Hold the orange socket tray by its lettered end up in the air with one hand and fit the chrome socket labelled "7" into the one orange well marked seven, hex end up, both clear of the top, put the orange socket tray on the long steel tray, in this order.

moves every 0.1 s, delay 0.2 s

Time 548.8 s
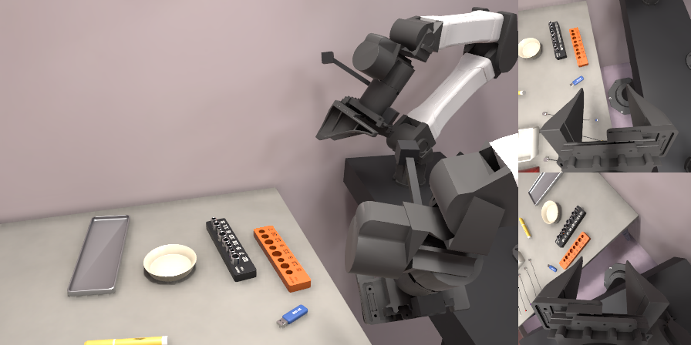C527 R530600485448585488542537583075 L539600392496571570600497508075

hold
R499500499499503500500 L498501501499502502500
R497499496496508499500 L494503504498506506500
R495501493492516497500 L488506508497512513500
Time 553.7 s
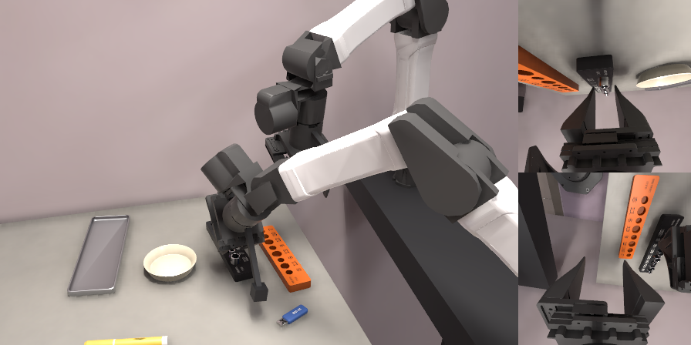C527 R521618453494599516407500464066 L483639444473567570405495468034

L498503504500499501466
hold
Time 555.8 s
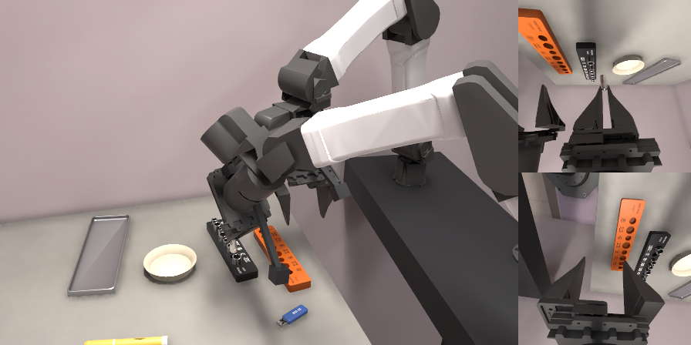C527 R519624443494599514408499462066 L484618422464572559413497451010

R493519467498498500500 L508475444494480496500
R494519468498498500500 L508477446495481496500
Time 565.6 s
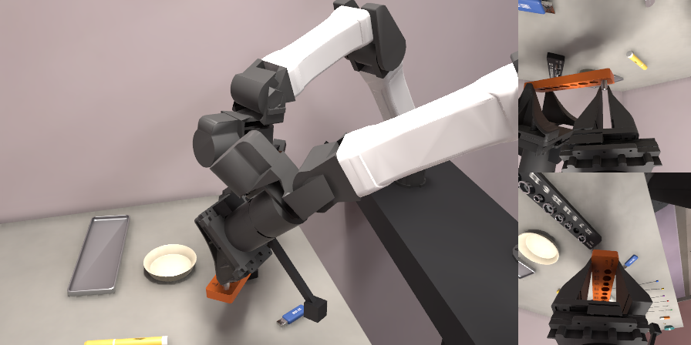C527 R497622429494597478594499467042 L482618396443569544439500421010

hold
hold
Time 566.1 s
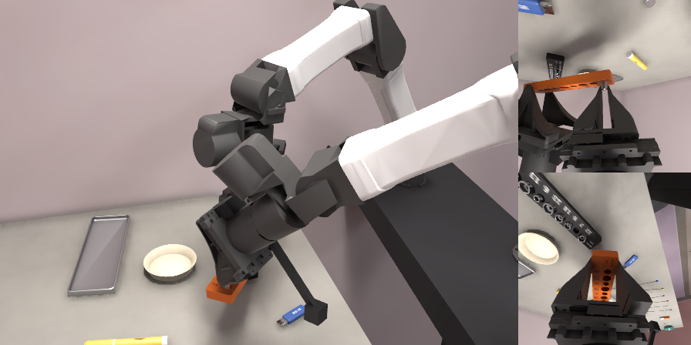C527 R497622429494597479594499467042 L482618396443569544439500421011

hold
L502495498500500500500
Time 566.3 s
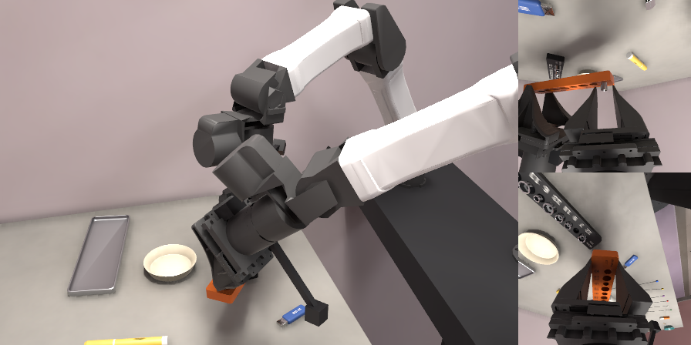C527 R497622429494597479594499467042 L482619396443569544439500421028

L503490497501500501500
L507483494
L513478490500501501500
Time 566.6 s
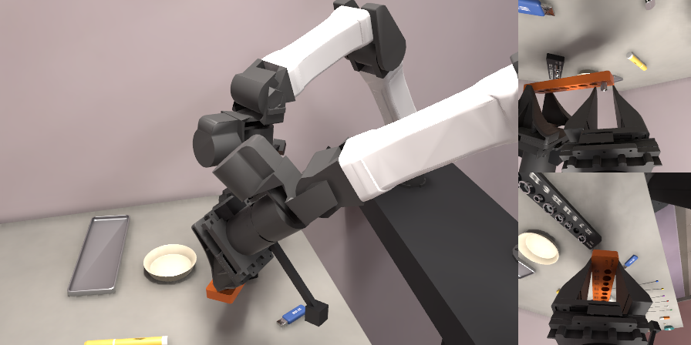C527 R497622429494597479594499467042 L482618396443569544439500421028

R495499496498501501500 L522474484
R493498495497504501500 L531473477
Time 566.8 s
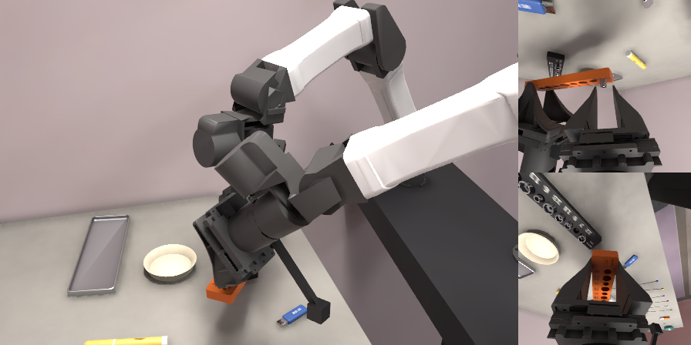C527 R497622429494597479594499467042 L483616395442568544439500421028

R489497495495508501500 L538475472
R486496495493513501500 L542478470
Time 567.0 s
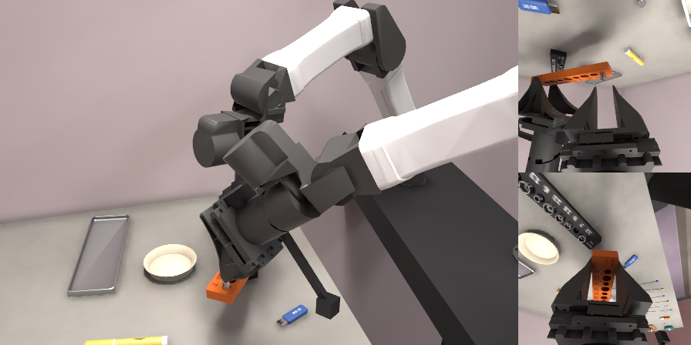C527 R497622429494597478594499466042 L486612392442568544439499421028

R482495496491518501500 L539483472
R479492496489523502500 L532488478
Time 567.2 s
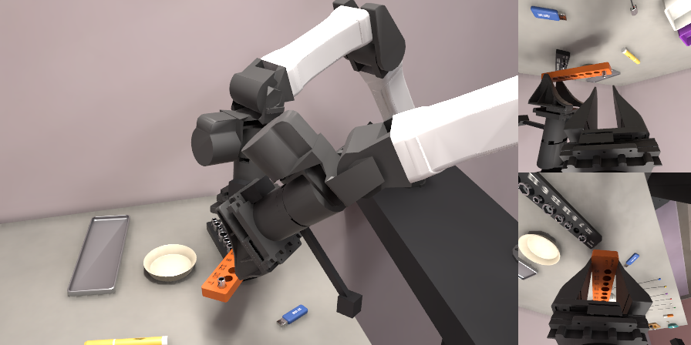C527 R496622429493597477592498462042 L492607388441568544439499421028

R477491496487526502500 L522493486
R475490496487529502500 L514497492
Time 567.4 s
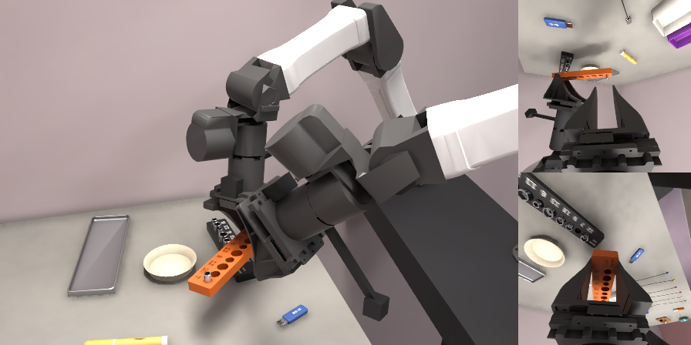C527 R493622429489596474586495449042 L499603382441568544439499421028

R475490498487530502500 L508500496
R474489499487531502500
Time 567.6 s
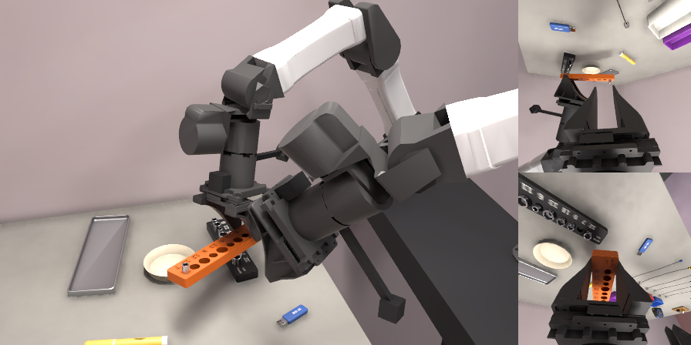C527 R490622428486595471579493439042 L501603381442568544439499421028

R474488499487531503500
R473486499486531503500
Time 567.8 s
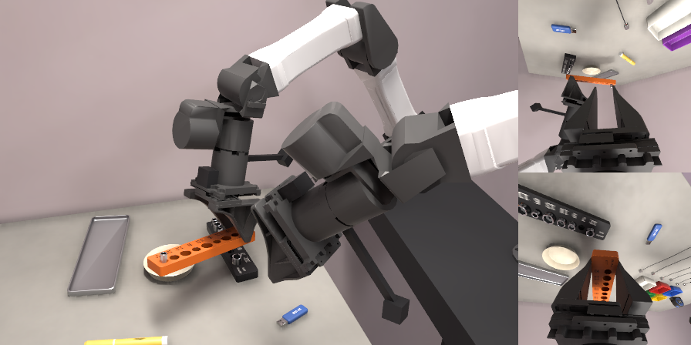C527 R486621429480593468567489426042 L501603381442568544439499421028

R473485499486531504500
R472485500486531504500
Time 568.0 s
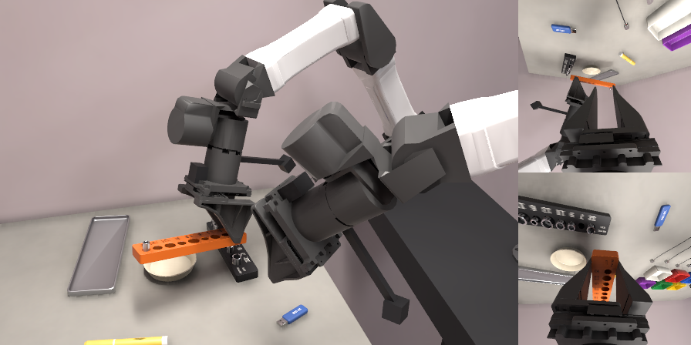C527 R483621429475591467552484416042 L501603381442568544439499421028

R472485500486531504500
R472485500486531503500
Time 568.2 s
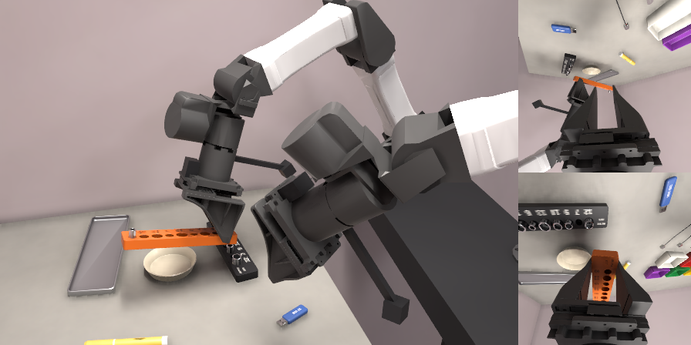C527 R478621429468588466532477408042 L501603381442568544439499421028

R472485501487531503500
R473484501487531504500
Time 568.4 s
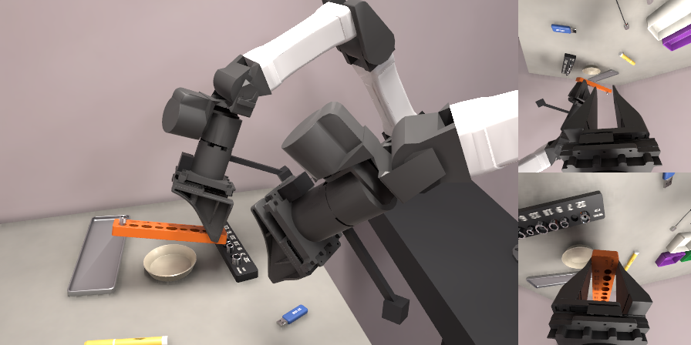C527 R476620429463587466520472406042 L501603381442568544439499421028

R473487501487532504500
R473494501488532503500
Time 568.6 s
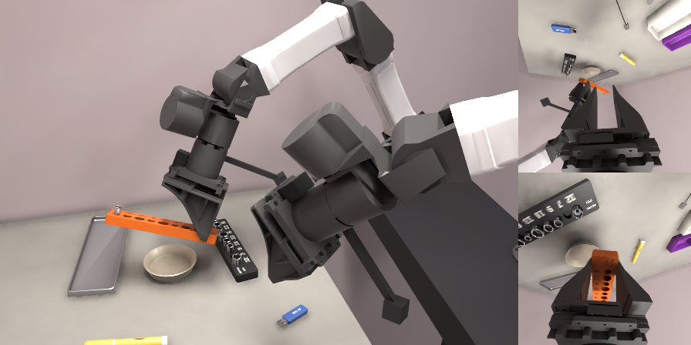C527 R471620429457585469498465406042 L501603381442568544439499421028

R473496502488532502500
R471494502488531503500
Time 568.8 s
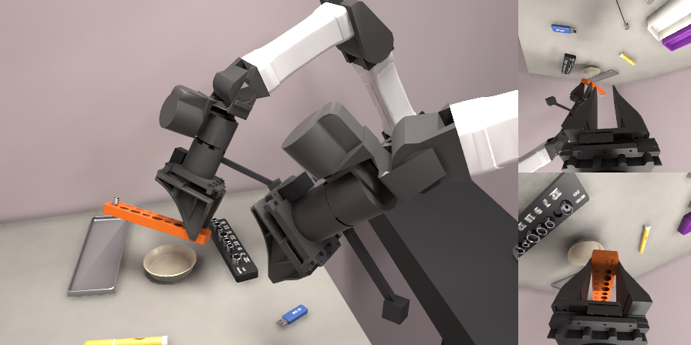C527 R468620430452583473481459411042 L501603381442568544439499421028

R470493500488531503500
R472493497488530503500
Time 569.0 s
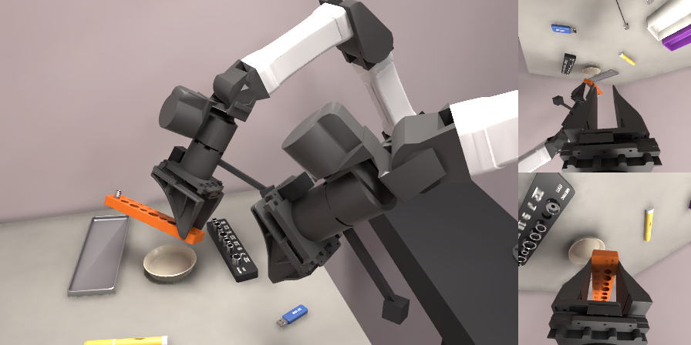C527 R465620430448582475469455416042 L501603381442568544439499421028

R473494496488530502500
R472494498488531502500
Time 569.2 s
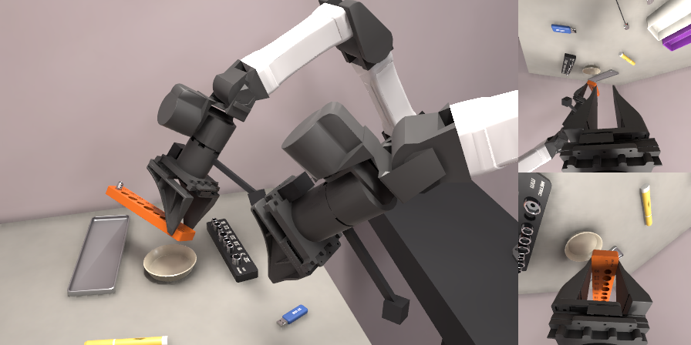C527 R461619430443580481452449429042 L501603381442568544439499421028

R472492499488531503500
R473490499489531503500
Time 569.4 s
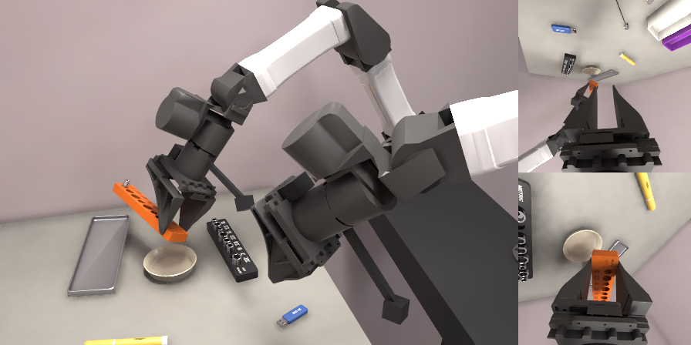C527 R458619430441580486440445442042 L501603381442568544439499421028

R473491499489529503500
R472495499490527502500
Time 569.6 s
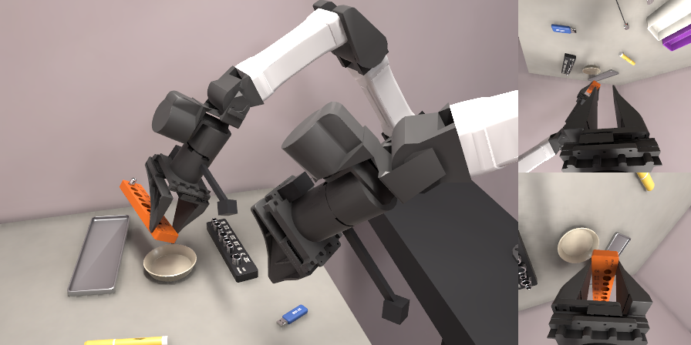C527 R455619430439579491432443453042 L501603381442568544439499421028

R470500502492524502500
R467504504494520502500
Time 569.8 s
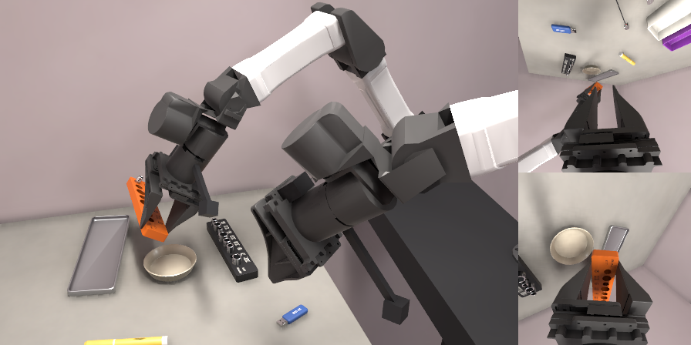C527 R451618431438578496426440470042 L501603381442568544439499421028

R466507505496514502500
R466510502497508501500
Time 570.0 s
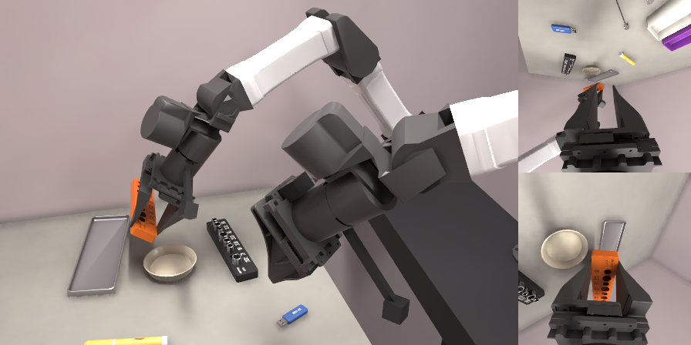C527 R446619431438578501423439483042 L501603381442568544439499421028

R467512503499504501500
R469512504
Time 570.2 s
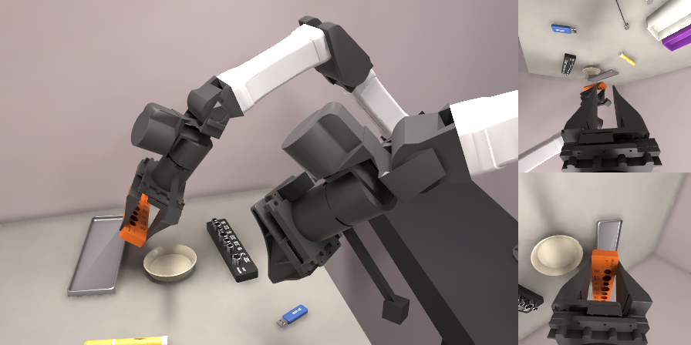C527 R442621431438578503422439490042 L501603381442568544439499421028

R475509504
R481506503
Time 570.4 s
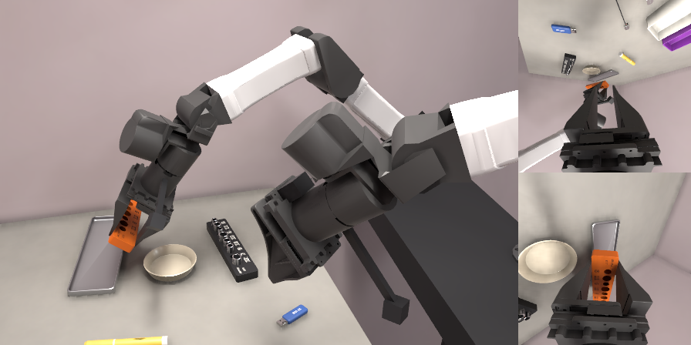C527 R437623431438579504421439491042 L501603381442568544439499421028

R487503502
hold
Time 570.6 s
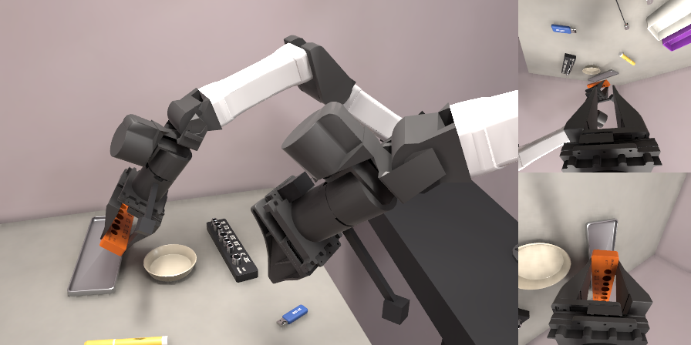C527 R433626432438579504421439492042 L501603381442568544439499421028

hold
hold
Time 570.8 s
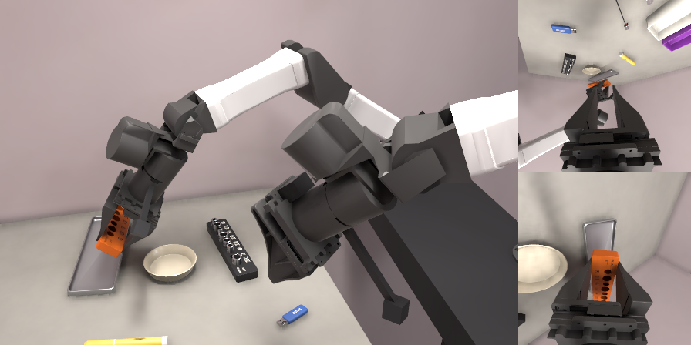C527 R431626432438578504421439492042 L501603381442568544439499421028

R495500502
R493502503501500501500
R491504503502500501500
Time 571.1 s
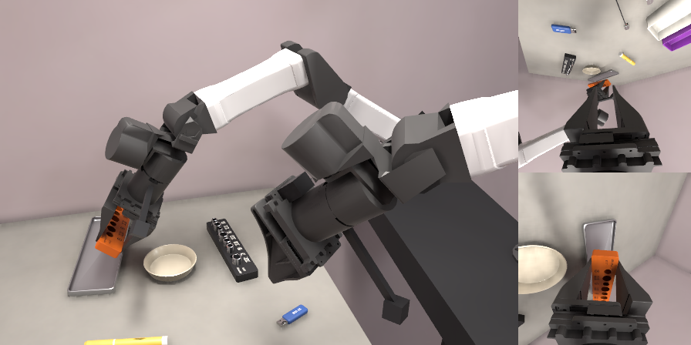C527 R431626432438578505422439492042 L501603381442568544439499421028

R489505503503500501500
R487506502503500502500
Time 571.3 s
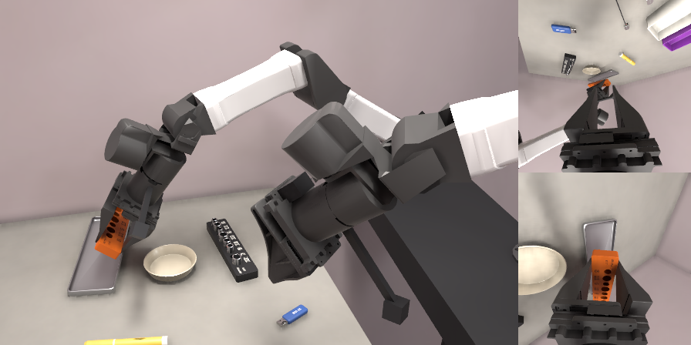C527 R431627432438579505421439492042 L501603381442568544439499421028

R486508502503500502500
R486509503503500501500
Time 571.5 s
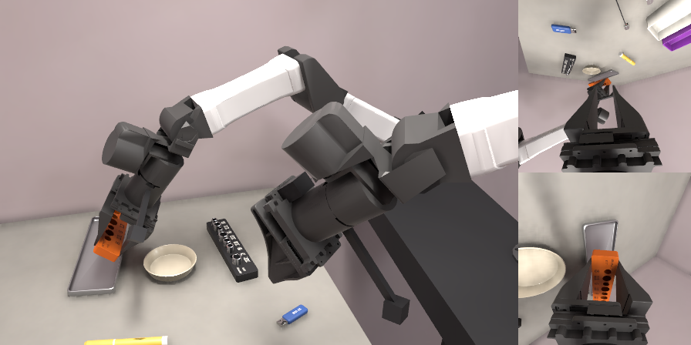C527 R430629432439579505421439491042 L501603381442568544439499421028

R486509503503500501500
R487509504
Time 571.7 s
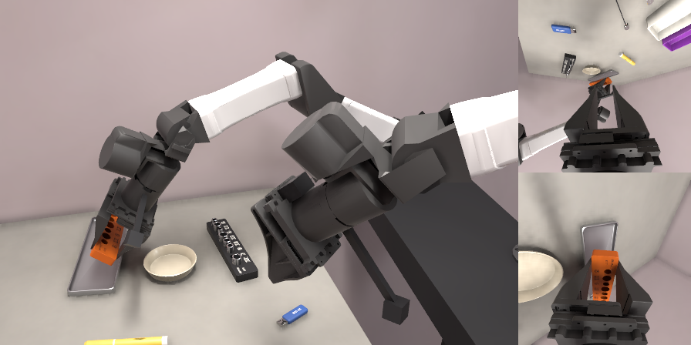C527 R428630432438578506421439490042 L501603381442568544439499421028

R489510504503501501500
R492511504503501501500
